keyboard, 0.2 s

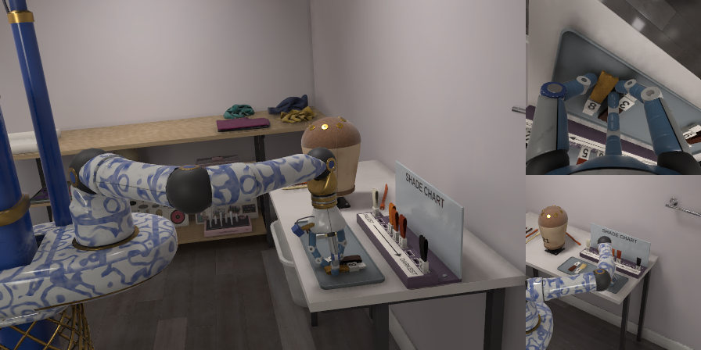R 119 559 1074, 5 100 -5, -11 5 99, 23, tips 0 -35 147, 10 6 146, -10 6 146. Camera 578, -2 29 96, 100 8 0

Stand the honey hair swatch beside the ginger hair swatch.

> x3 thumb 0 3 0
